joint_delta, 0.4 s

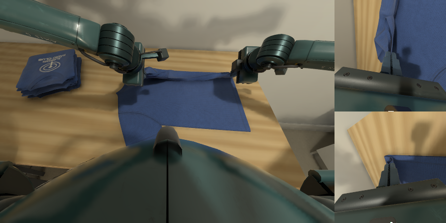R joints 106 60 -114 116 -125 61 -18, 533 -273 46, 62 -5 -78, -78 5 -62, 2. L joints 120 30 -119 123 -115 64 6, 475 89 86, 61 -5 -79, -79 6 -61, 2. Torso joints 242. Base. Head 0 54. Camera 102 0 379, 58 0 -81, 0 -100 0

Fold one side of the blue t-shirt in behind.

R479515492529431493545498 L454492467561372528610498 T501 B500500500
